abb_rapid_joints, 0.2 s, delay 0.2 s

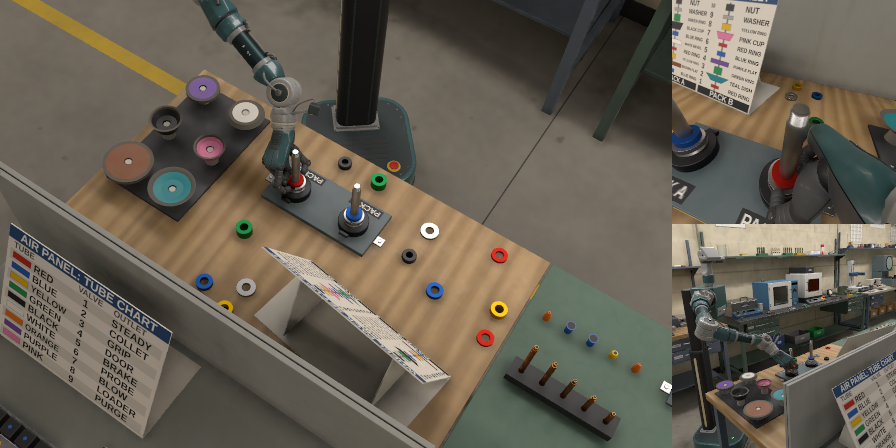R joints 60 59 -87 94 23 -42 117, 622 -264 904, 32 39 -87, 77 -64 0, 31, tips 16 15 109, 16 79 109, 6 44 66, -10 42 58, -22 41 52. Torso joints 788. Base. Camera 1716 -339 2506, -52 8 -85, 10 99 4
MoveAbsJ [59.5,59.1,-87.3,94.2,23.3,-42.5,117.5], vmax, fine, tool0;
g_MoveTo 31.4;
Set_thumb [16.0,14.8,108.6];
Set_index [15.6,79.0,108.6];
Set_middle [6.4,43.6,65.6];
Set_ring [-10.0,42.0,57.7];
Set_little [-22.1,40.7,52.2];
Set_torso [788.0];
Set_base [0.0,0.0,0.0];

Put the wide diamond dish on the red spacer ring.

MoveAbsJ [60.6,59.9,-87.0,95.7,24.8,-43.6,116.3], vmax, fine, tool0;
g_MoveTo 33.6;
Set_thumb [14.9,12.7,109.2];
Set_index [15.6,80.0,109.6];
Set_middle [6.4,43.4,73.2];
Set_ring [-10.1,40.6,62.5];
Set_little [-21.1,39.7,57.2];
